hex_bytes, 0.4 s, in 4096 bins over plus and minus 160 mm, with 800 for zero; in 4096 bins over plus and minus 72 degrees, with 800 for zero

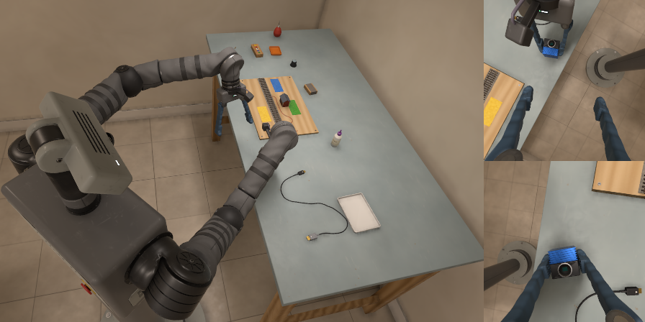R 176 1032 786, -14 97 22, 85 0 53, 48. L 52 903 871, 14 97 -22, -85 0 -53, 124. Camera 1060, 7 79 61, 100 -9 0

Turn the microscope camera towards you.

7FF7FF80E8047FA8016257FF800800800800800000
